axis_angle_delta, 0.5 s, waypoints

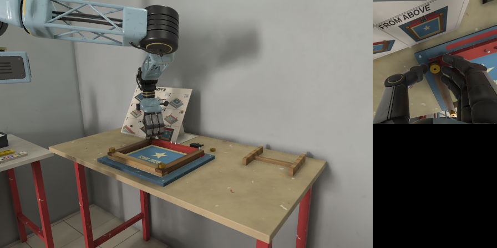R 647 235 69, -1 -3 -100, 0 -100 3, 31, tips 0 -29 176, 30 26 178, 0 26 178, -30 26 178. Camera 168 -948 433, 48 84 -25, 86 -50 -2

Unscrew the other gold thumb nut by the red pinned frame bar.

position: -0.2 0.1 -0.1; rotation: 0.00 0.00 1.00 27.7; gripper: 2.3; thumb: 0.0 0.7 0.0; index: 0.0 -0.6 0.0; middle: 0.0 0.0 0.0; ring: 0.0 -0.8 0.0
